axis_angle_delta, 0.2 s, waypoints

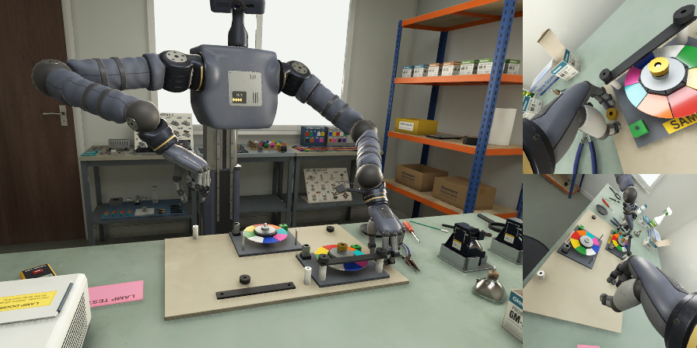R 401 -269 188, 0 0 -100, 34 94 0, 14, tips 15 27 124, 15 68 125, 6 44 74, -10 40 66, -21 39 60. L 600 180 26, 0 -1 -100, -98 20 0, 34, tips 15 -22 124, 24 -71 126, 6 -72 125, -10 -40 66, -21 -39 59. Base. Camera 1148 -489 444, -85 47 -24, 47 88 3

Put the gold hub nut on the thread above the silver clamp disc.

right position: 0.0 0.0 0.0; gripper: 1.4; thumb: 0.0 0.1 0.0; index: 0.0 0.0 0.0; middle: 0.0 -0.1 -0.1; ring: 0.0 0.0 0.0; little: 0.0 0.0 0.0
left position: 0.0 0.1 0.0; rotation: 0.63 0.36 -0.69 0.2; gripper: 2.4; thumb: 0.0 -0.4 0.0; index: 0.0 0.5 0.0; middle: 0.0 0.4 0.0; ring: 0.0 0.0 0.0; little: 0.0 0.0 0.0
